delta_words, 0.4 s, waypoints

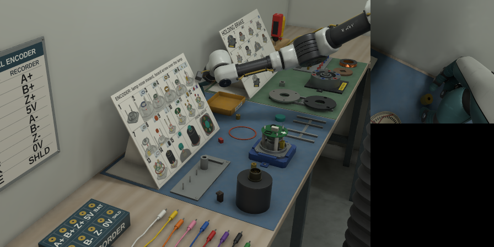R 37 776 1644, 0 100 0, -78 0 62, 18, tips 15 24 124, 15 70 125, 6 43 74, -10 40 66, -21 39 59. Base. Camera 797, 0 46 89, 100 0 0

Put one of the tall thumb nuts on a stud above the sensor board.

R down 1 ccw 1 close 1t500501500i500501500m500500500r500500499l500500500 B500500500
